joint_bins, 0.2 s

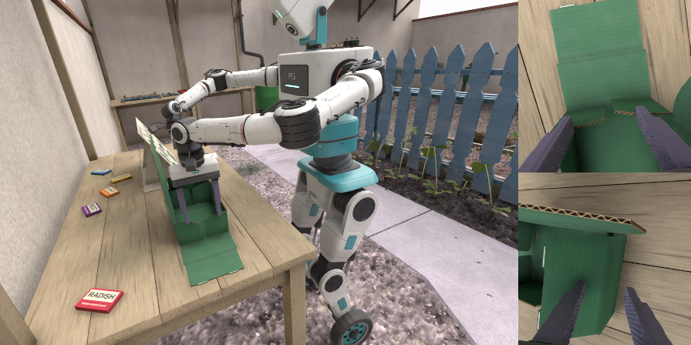R joints 91 36 -106 77 -64 60 -148, 541 -120 117, -1 43 -90, 2 -90 -43, 52. L joints 80 28 -88 80 -98 85 -38, 527 144 93, 0 -1 -100, 100 1 0, 83. Torso joints 383. Base. Camera 572 836 510, -29 -87 -40, -93 35 -8

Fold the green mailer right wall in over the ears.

123 120 127 125 124 121 133 95 128 128 128 128 128 128 128 169 128 128 128 128
